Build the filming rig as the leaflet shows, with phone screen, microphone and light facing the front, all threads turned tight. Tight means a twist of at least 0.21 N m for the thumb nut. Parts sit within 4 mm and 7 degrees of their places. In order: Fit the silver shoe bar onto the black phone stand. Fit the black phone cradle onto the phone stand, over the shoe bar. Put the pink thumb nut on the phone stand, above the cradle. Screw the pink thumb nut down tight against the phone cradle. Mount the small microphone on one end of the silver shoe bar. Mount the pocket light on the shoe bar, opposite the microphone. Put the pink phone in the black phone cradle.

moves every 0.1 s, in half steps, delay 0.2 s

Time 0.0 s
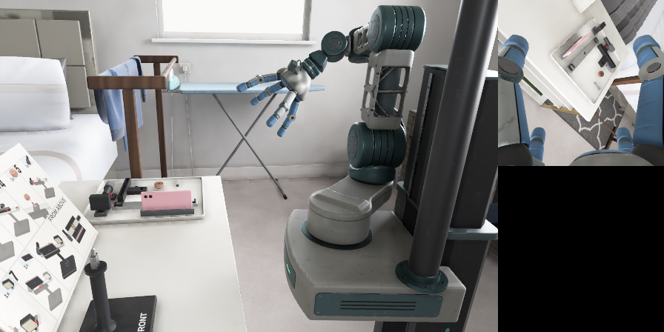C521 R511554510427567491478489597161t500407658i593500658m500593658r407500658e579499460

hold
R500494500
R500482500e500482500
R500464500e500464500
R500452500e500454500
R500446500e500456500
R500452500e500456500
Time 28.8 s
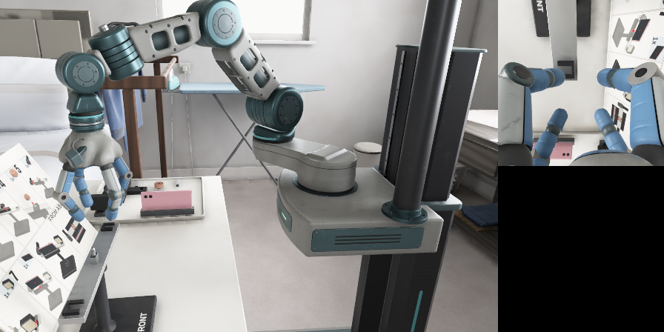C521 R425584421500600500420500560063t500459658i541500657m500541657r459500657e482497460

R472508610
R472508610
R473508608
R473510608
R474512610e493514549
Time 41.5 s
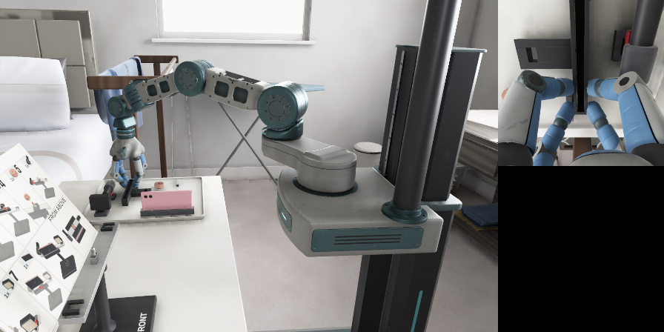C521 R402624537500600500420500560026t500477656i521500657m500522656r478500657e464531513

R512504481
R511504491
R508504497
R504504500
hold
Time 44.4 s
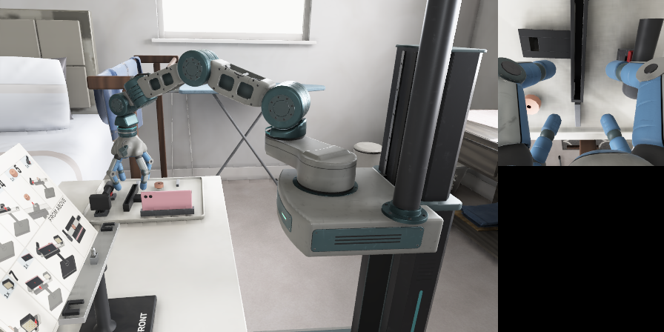C521 R405620533500600501422500562090t500445658i554500657m500554657r445500657e467524511

R512494481500530500500
R513496480498532501500e512486497
R516498481498532501500e515488498
R517498482500532500500
R514498482500532500500
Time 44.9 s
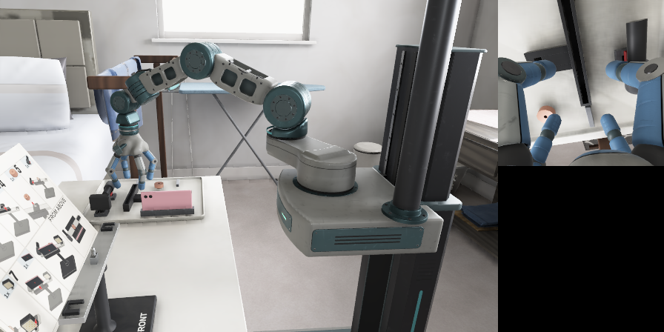C521 R408618529500600501437499578090t500445658i554500657m500554657r445500657e469520510

R513498480499534498500
R514496482499534498500
R516496481500532500500
R514498482500530500500
R512498485498526501500
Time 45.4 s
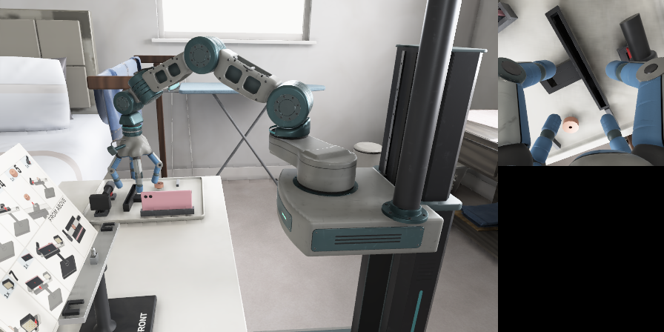C521 R412618524500600500466500594090t500445658i554500657m500554657r445500657e472515508

R507498489498518501500
R507498493500512500500
R504500495
R502500499500504500500
R500500500
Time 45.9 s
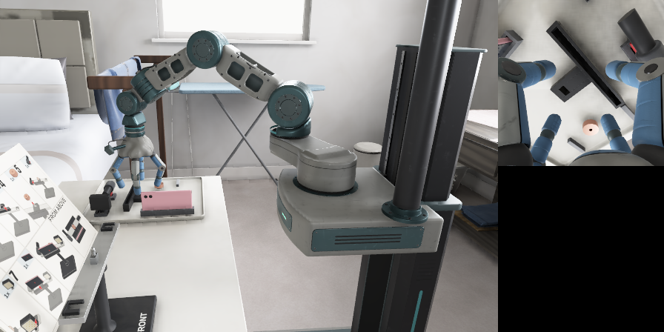C521 R415617521500600500483500599090t500445658i554500657m500554657r445500657e474513507

R500500500500500500500
hold
hold
R501506497500502500500
R502516496500504500500
R502528492500506500500
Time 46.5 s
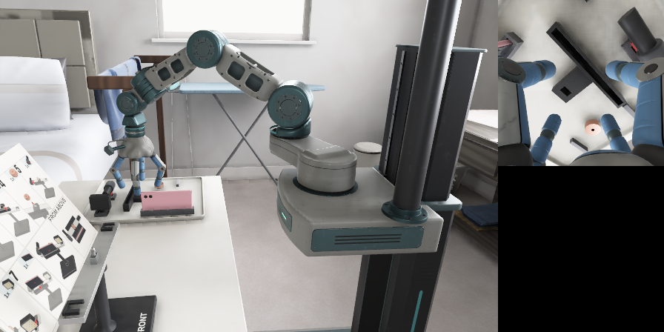C521 R415617521500600500485500599090t500445658i554500657m500554657r445500657e474513507

R504536491500506500500
R502536492500504500500
R502530496500502500500
R501522497
R500512500
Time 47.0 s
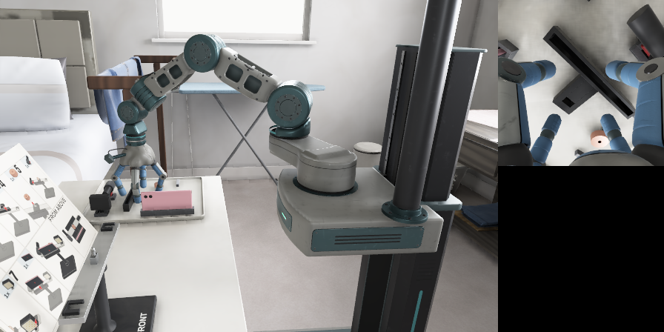C521 R416625519500600500489500599090t500445658i554500657m500554657r445500657e471516506

R500506500
hold
hold
Rt500505500i495500500m500495500r505500500
hold
Rt500505500i495500500r505500500
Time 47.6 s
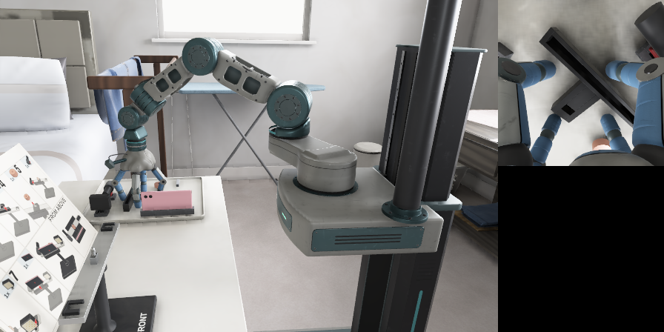C521 R416628519500600500489500599090t500445658i554500657m500554657r445500657e471517506

Rt500505500i495500500m500495500r505500500
Rt500505500i495500500m500495500r505500500
Rt500505500i495500500m500495500r505500500
Rt500506500i501500500m500495500r500500499
Rt500506500i501500500m500495500r500500499
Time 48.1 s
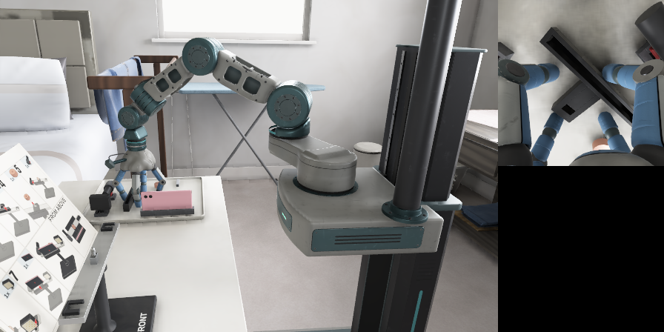C521 R416627519500600500489500599078t500451658i549500658m500548657r451500658e471517506

Rt500506500m500495500
Rt500506499m500495500r500500501
Rt500506500m500495501r500500501
Rt500506500m500496501
Rt500505500m500495500
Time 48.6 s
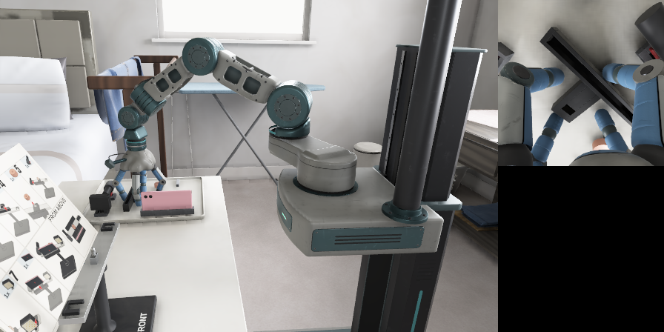C521 R416627519500600500489500599061t500460657i550500658m500540657r450500657e471517506

Rt500505500m500494500
Rt500505500m500494500
Rt500505500m500494500
Rt500505500m500494500
Rt500505500m500494500
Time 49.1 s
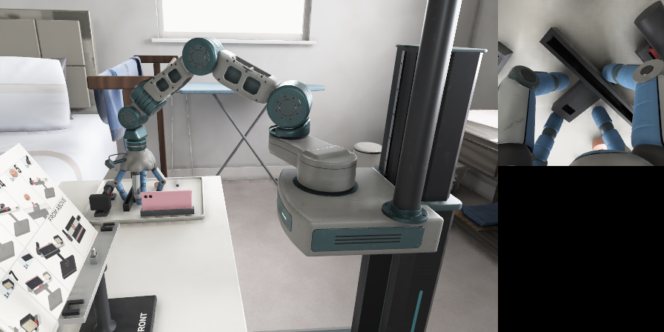C521 R416627519500600500489500599047t500468658i550500658m500534658r450500658e471517506

Rt500505500m500494500
Rt500505500m500494500
Rt500505500m500494500
Rt500505500m500494500
Rt500503499i495500499m500495498r505500499
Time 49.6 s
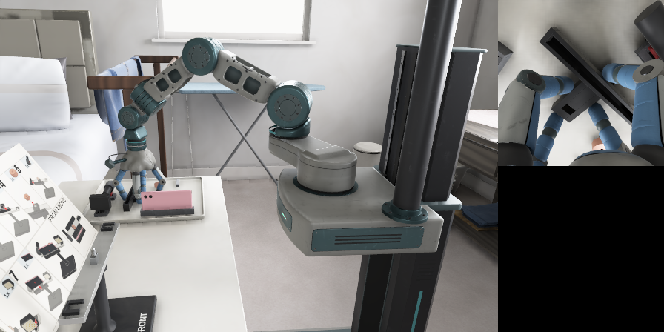C521 R416627519500600500489500599034t500474658i550500658m500527658r450500658e471517506

Rt500508496i486500497m500486493r515500497
Rt500513493i477500494m500478488r523500494
Rt500515492i476500493m500476487r525500493
R499496498
R499486498i477500494m500477488r523500494
R500468500500498500500
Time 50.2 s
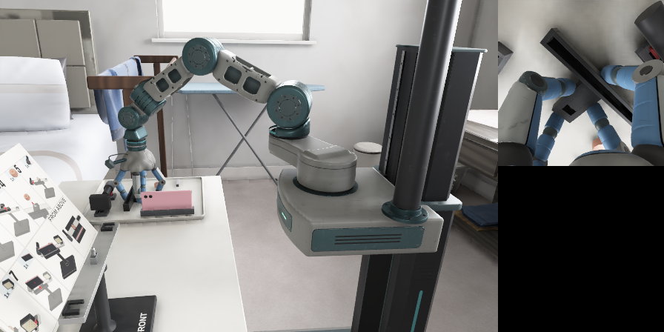C521 R416627519500600500489500599028t500477657i547500657m500524657r453500657e471517506

R502448499500494500500e521478499
R503432486500480500500
R508420464500458500500
R514420439499442498500
R519430420499434498500
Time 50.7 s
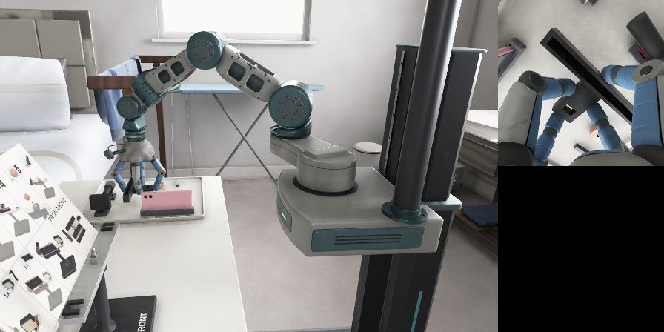C521 R416618518500600500483500598028t500477657i547500657m500524657r453500657e475512505

R520444407500434500500
R520454400500434500500
R521460397499434498500
R521464397501434497500
R523466396499434498500e522482460
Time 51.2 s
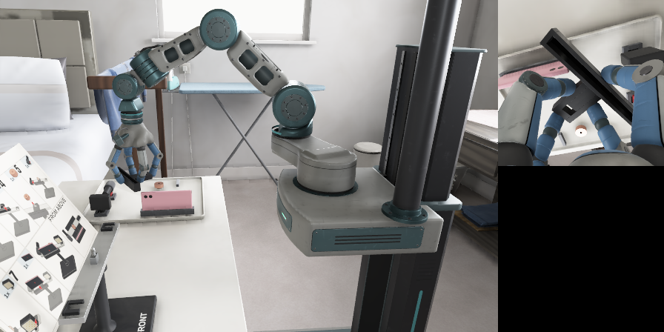C521 R420601498499600500433499574028t500477657i547500657m500524657r453500657e483500495

R523468394500434500500e522486460
R523472396500434500500
R521474393499434498500
R520474391499434498500
R521474393500434500500
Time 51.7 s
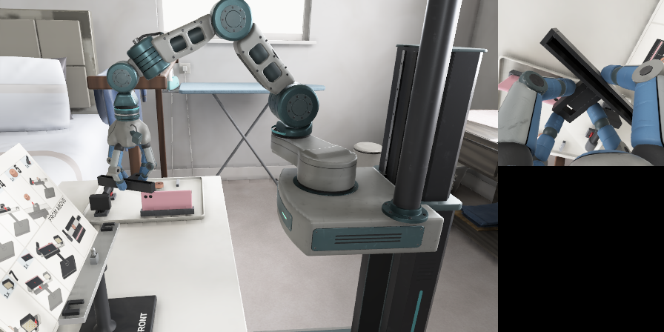C521 R427592471500600500403499523028t500477657i547500657m500524657r453500657e489494484

R523476394500434500500
R522476392499434498500
R521476393499434498500
R519478394500434500500
R520478391500434500500e497510453
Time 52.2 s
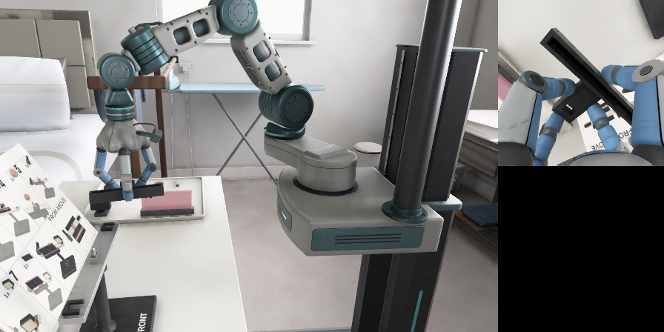C521 R433585440500600500409500458028t500477657i547500657m500524657r453500657e491491470

R520478391500436500500
R521478393500436500500
R520478391498434501500
R518480392497434499500
R517480398499438498500
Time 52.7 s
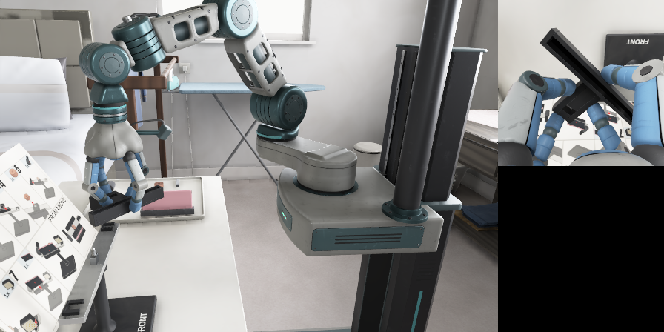C521 R438580415500600501444501417028t500477657i547500657m500524657r453500657e489493460

R513484407500444500500
R514490416500450500500
R512496432498458501500
R508506448498468501500
R505510466500476500500
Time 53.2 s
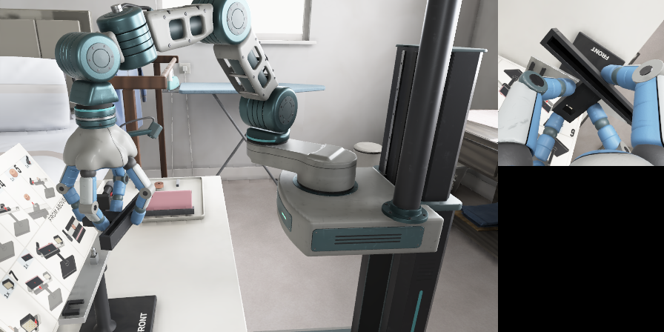C521 R442575387501600500498500400028t500477657i547500657m500524657r453500657e486496442

R501512483500484500500
R499510494
R500504500498498501500
R501500502
hold
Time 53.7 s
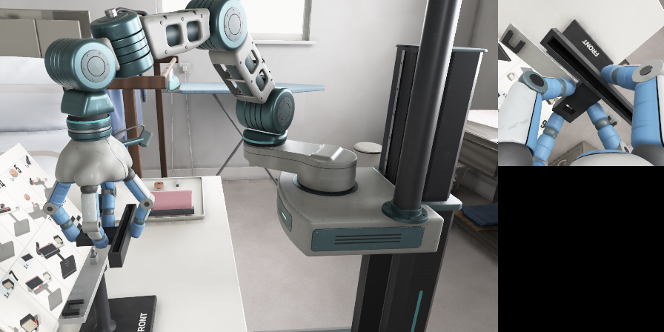C521 R443578381501600500514500401028t500477657i547500657m500524657r453500657e485498438

hold
R500506500
R498512501
R499520503
R500524504
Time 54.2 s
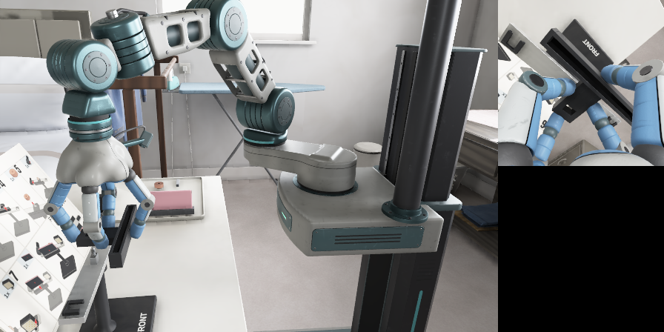C521 R443578381500600500515500401028t500477657i547500657m500524657r453500657e485498438

R499524503
R499522503499502498500t500513494i477501494r524501494
R498514501
R498508501
R500504500e502506503
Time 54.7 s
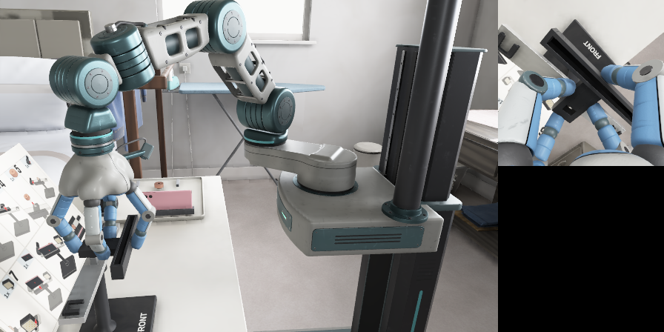C521 R443584382501600500514499401028t500477657i547500657m500524657r453500657e484499438

R500504500e503506505
R500502500e502504503
hold
R502502499
hold
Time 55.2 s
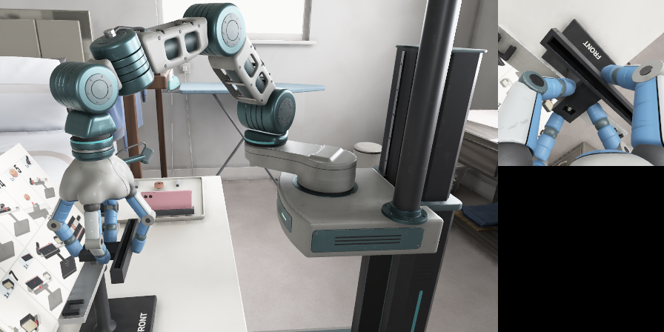C521 R443586382501600499514499401028t500477657i547500657m500524657r453500657e484501438

R501502502
R501504502
R500506500i477501494r523501494
R499506498i477501494r523501494
Ri477501494r523501494
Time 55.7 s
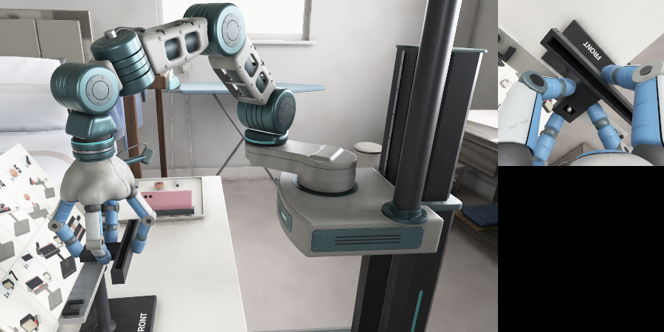C521 R443586382501600499514499401028t500477657i547500657m500524657r453500657e484501438

Ri477501494r523501494
Ri477501494r523501494
Ri477501494r523501494
Ri477501494r523501494
R500502500i477501494r523501494
R500504500i477501494r523501494
R500506500i477501494r523501494
R500508500i477501494r523501494
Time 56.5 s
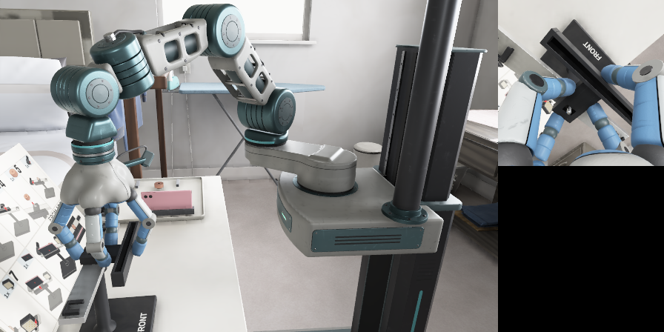C521 R443587382501600499514499401028t500477657i547500657m500524657r453500657e483501438

R500508500i477501494r523501494
Ri477501494r523501493
R500502500i477501494r523501493
Ri477501494r523501494
Ri477501494r523501494
Ri477501494r523501494
Ri477501494r523501494
Rt500510496i482501496m500482492r518501496
Rt500503499i494500499m500494498r506500499
Rt500499500i501500500m500501500r499500500
Rt500497500i503500500m500503500r497500500
Rt500495500i505500500m500505500r495500500
Rt500475500i517500500m500525499r483500500
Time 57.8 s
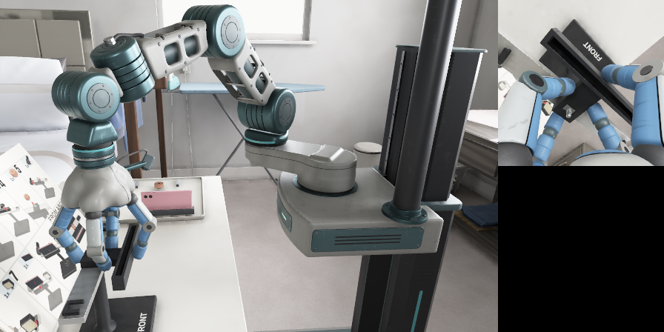C521 R443589382501600499514499401031t500476657i549500657m500526658r451500657e483501438

Rt500471500i520500500m500527499r482500500
Rt500478500i512500500m500521499r489500500
Rt500491500i501500500r499500500
Ri494500500r506500500
Ri491500500r509500500
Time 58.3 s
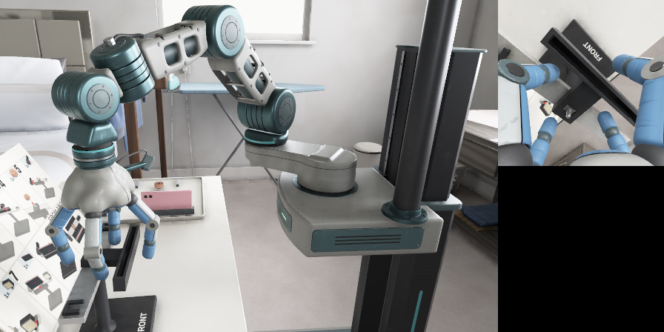C521 R443589382501600499514499401086t500447658i566500657m500552657r435500657e483501438

Ri490500500r510500500
Ri492500500
hold
hold
hold
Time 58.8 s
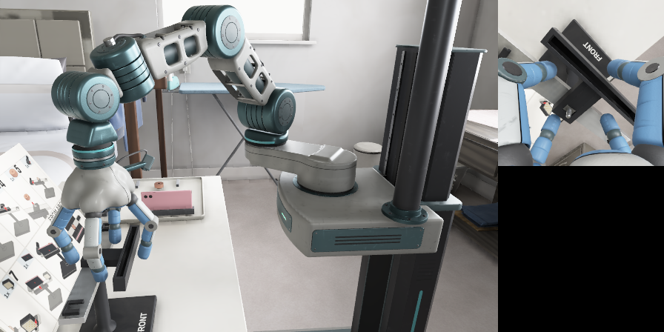C521 R443589382501600499514499401088t500447658i556500657m500553657r445500658e483501438

R500498500
R499490503
R499478510
R499468533500502500500
R502464560500506500500
R500470587500512500500
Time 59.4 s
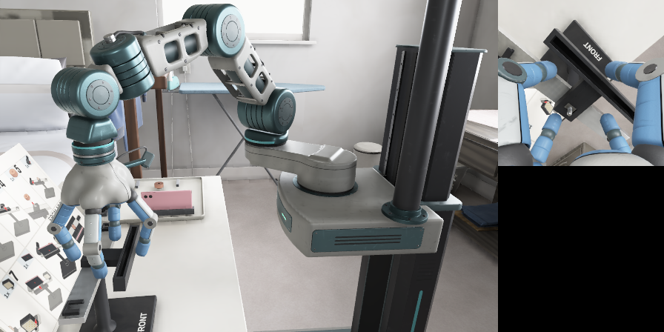C521 R443586383501600499514499401088t500447658i553500657m500553657r447500658e484499440

R501478603500516500500
R499488612500518500500
R497492613500518500500
R497498613502518499500
R496502611502518499500
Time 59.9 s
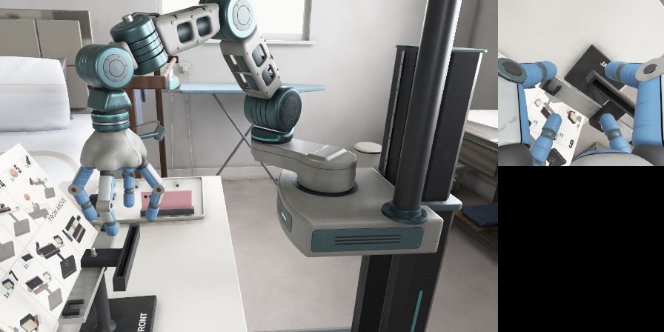C521 R443580405500600498503498400088t500447658i553500657m500553657r447500658e490493455

R494504612502518499500e526492561
R494506612502518499500e524496558
R494506612502518499500
R491508611502520499500
R491510611503520501500
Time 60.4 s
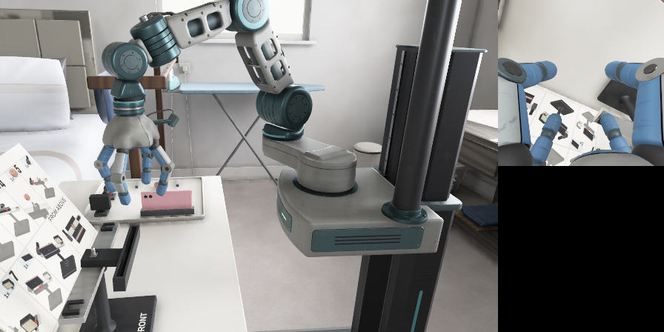C521 R441581434500600499487499401088t500447658i553500657m500553657r447500658e497489472

R491512611501518502500
R490512612500518500500
R489514611500518500500
R489516611502518499500
R489516611503520501500
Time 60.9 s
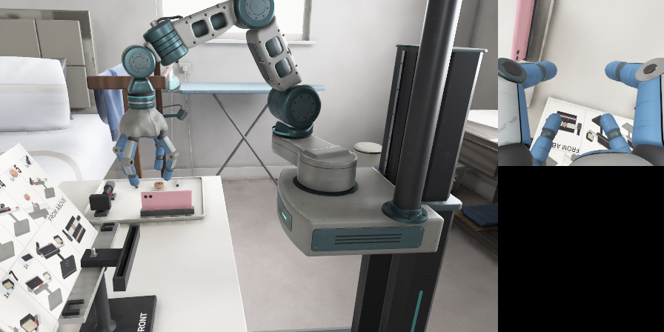C521 R439584466500600499468499405088t500447658i553500657m500553657r447500658e501488486

R486516610501520502500e495518541
R483518609500516500500
R484520611500510500500
R482524608503506501500
R482526608
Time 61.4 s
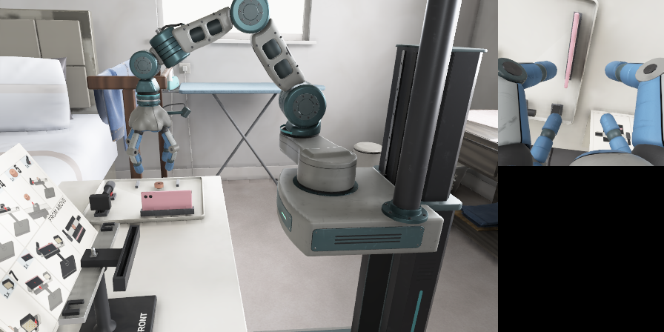C521 R435588495500600499454499411088t500447658i553500657m500553657r447500658e499492497

R481528606
R480534604
R479538603
R477546599
R477554592e466556547
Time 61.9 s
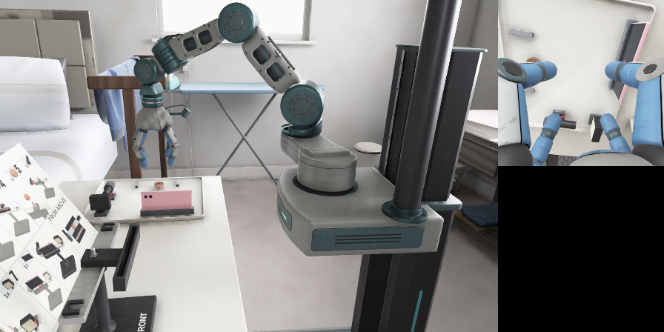C521 R430596522500600500453500412088t500447658i553500657m500553657r447500658e491499508

R479564576
R484566557
R488562533501500502500
R492554517
R497536507
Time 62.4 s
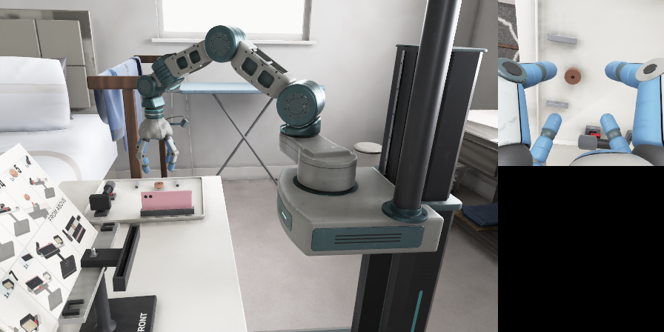C521 R425609541501600500453500412088t500447658i553500657m500553657r447500658e484511517

R499522503
R500510500
hold
hold
hold
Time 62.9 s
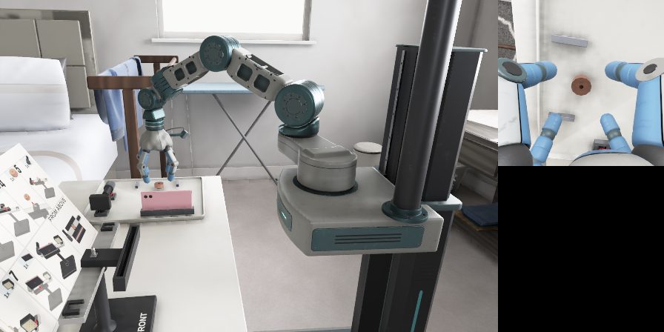C521 R424618544500600500453500412088t500447658i553500657m500553657r447500658e481516519

R500506500t500512500i488500500m500488501r512500500
R500514500
R502524499t500513500i488500500m500488500r512500500
R501530497t500513500i488500500m500487500r513500500
R499530498t500512500i488500500m500487500r512500500
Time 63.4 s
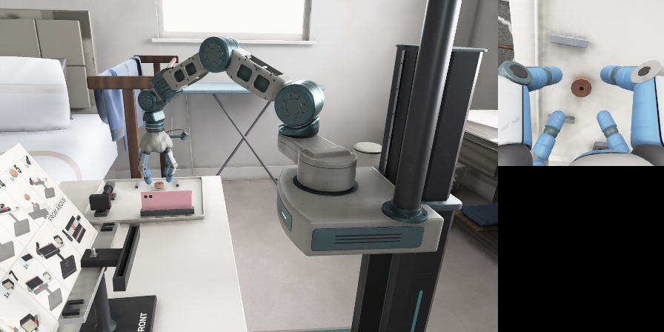C521 R424621544500600500453500412066t500458658i543500658m500543658r457500658e480517519

R500526500t500504499i494500499m500494499r506500499
R500518500t500514494i479500492m500479492r521500492
R500512500t500505498i494500498m500494498r506500498
Rt500512496i484500494m500483494r517500494
Rt500509497i487500494m500487494r513500494
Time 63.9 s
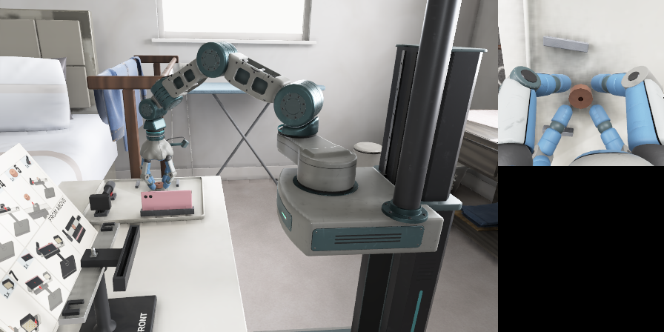C521 R424627544500600500453500412034t500473655i526500655m500526655r474500655e479520520

Rt500507497i489500495m500489495r511500495
Rt500505498i493500497m500492497r507500497
Rt500503500i496500499m500496499r504500499
Rt500506498i491500496m500491496r509500496
Rt500509496i486500494m500486494r513500494
R500496500t500510496r514500494
R500486500
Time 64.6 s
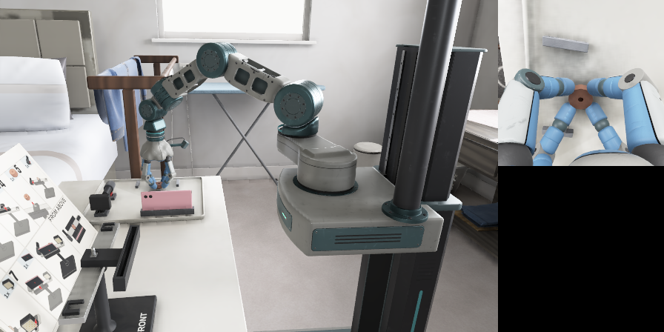C521 R424627544500600500453500412028t500476655i524500654m500522654r477500654e479521520

R501468497m500486493
R500448493
R501440471500498500500r514500493e522466482
R504444434500496500500
R506454404500486500500
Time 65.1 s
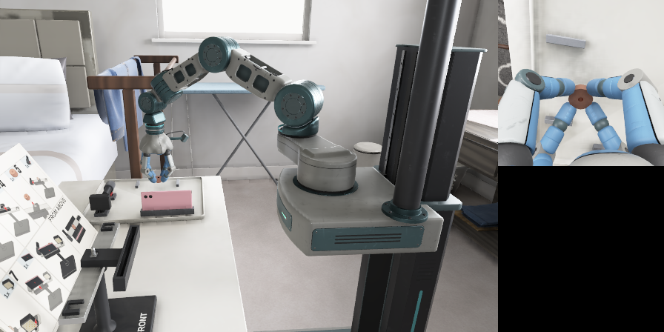C521 R424618541500600500453500412027t500476655i523500654m500522654r477500654e482515518

R506462393499472498500
R507468390499464498500
R509470389499460498500
R508470387500458500500
R508472387500458500500
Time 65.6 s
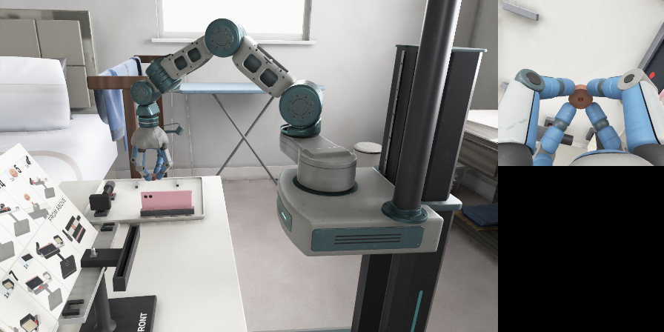C521 R426608514500600500475500403027t500476655i523500654m500522654r477500654e486504504

R507474390499460498500
R506474388499460498500e511488453
R508474387499460498500
R510474388500460500500
R509474389500460500500
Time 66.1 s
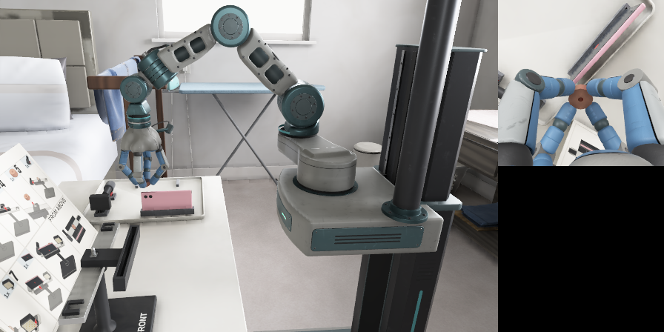C521 R429601485500600500512500401027t500476655i523500654m500522654r477500654e490498491

R506474388499460498500
R509472389499460498500
R509472389500460500500
R509472389500460500500
R507472390500460500500
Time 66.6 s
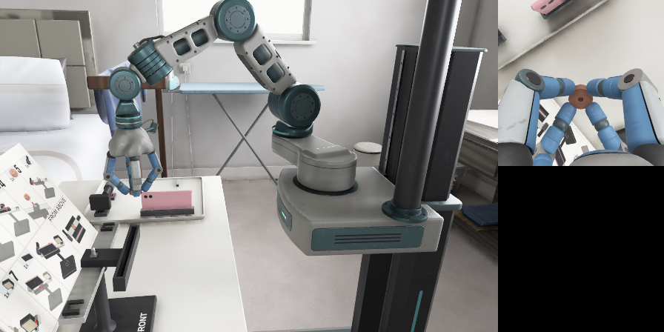C521 R431595459500600500543500410027t500476655i523500654m500522654r477500654e490495481

R507472390499460498500e492506453
R508472387499460498500
R509472389498460501500
R509472389498458501500
R510470390500460500500
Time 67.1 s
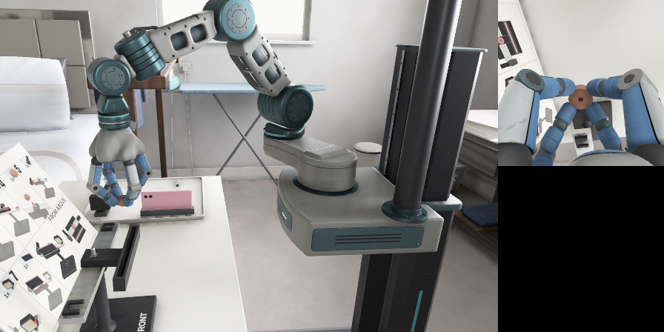C521 R433587430500600500573500431027t500476655i523500654m500522654r477500654e489495468

R507470390500460500500
R507470390500460500500
R507472394500462500500
R508476403500464500500e487520442
R507480413498468501500
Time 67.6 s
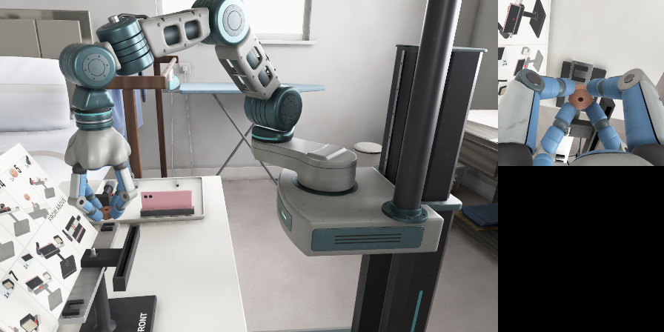C521 R435580402500600501593500462027t500476655i523500654m500522654r477500654e485496453

R505488429498476501500
R505494443500482500500
R505504462500488500500
R501508478
R500510493
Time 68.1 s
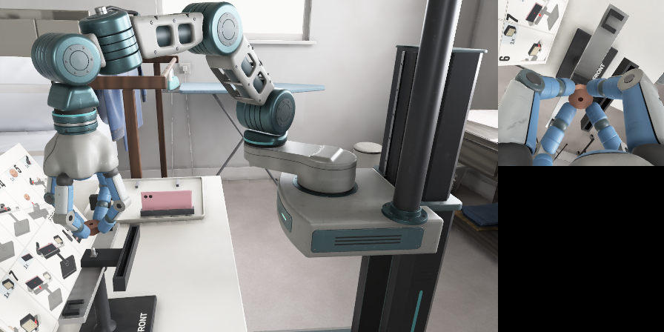C521 R437576382500600501599500485027t500476655i523500654m500522654r477500654e482500439

hold
hold
hold
R501504502
R500508500
R503514501
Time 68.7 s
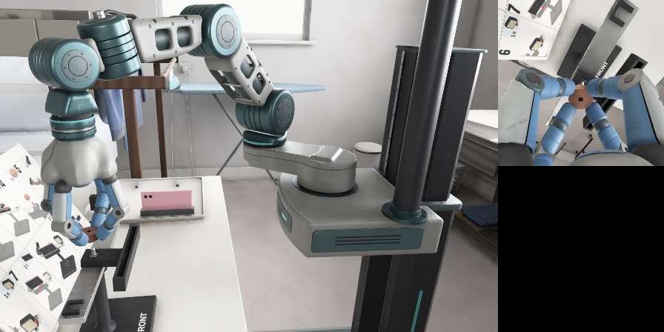C521 R437578381500600500599500486027t500476655i523500654m500522654r477500654e482501437

R503516501
R501516502
R500514500
R500510500
R500508500
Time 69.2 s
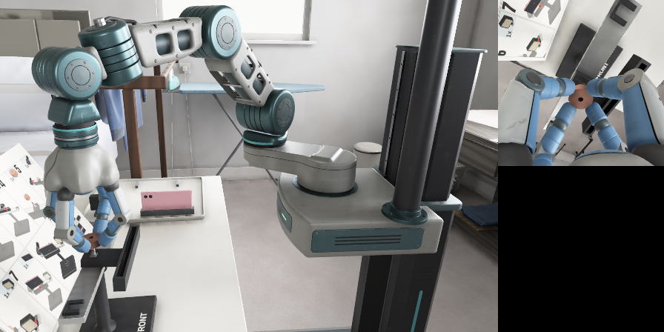C521 R438581381500600500599500486027t500476655i523500654m500522654r477500654e481502436

hold
hold
hold
Rt500510495i488500494m501488494r512500494
Rt500508496i490500496m501489495r511500495
Ri491500497m501491496r509500496
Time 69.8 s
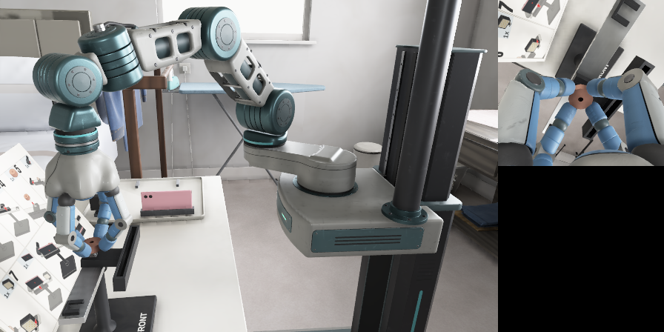C521 R438583381500600500599500486027t500476655i523500654m500522654r477500654e481502436

Rt500507497i492500497m501491496
R500500500m501492497r508500497
R500502500t500506498m501492497r507500497
R500506500i492500497m501492497
R500508500i493500497m501492497
